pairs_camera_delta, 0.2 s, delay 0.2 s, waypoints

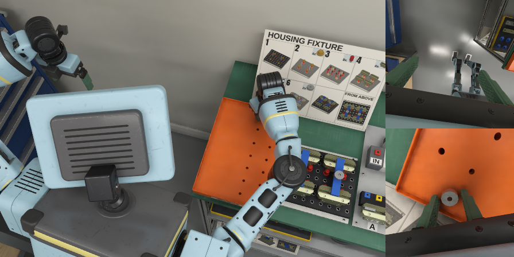R 261 -50 1412, 8 45 89, -89 44 -14, 40. L -361 -141 1152, 8 45 89, 93 28 -22, 110. Base. Camera 1294, -8 -45 -89

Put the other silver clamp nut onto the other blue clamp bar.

R: position x=+0 y=+1 z=+1 rotation rx=+0.0 ry=+0.6 rz=+0.5 grip=-40 | L: position x=+0 y=+0 z=+0 | base forward=-1 left=+0 turn_left=+0.0
